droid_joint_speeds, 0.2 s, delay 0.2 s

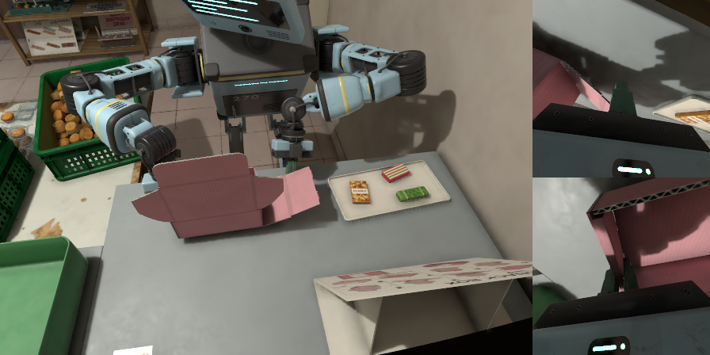R joints 146 51 -106 102 93 -78 49, 579 -275 64, 26 3 -97, -2 100 2, 9. L joints 145 25 -107 126 63 -73 113, 494 46 37, 58 -13 -81, -3 98 -18, 0. Torso joints 302. Base. Camera 1121 -85 808, -64 6 -76, 12 99 -2

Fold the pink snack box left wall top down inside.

[-0.01, -0.01, 0.00, -0.01, 0.00, 0.00, 0.00, 1.00, 0.07, 0.13, 0.31, -0.12, 0.34, 0.13, -0.22, 0.82, 0.000, 0.000, 0.000, 0.00]
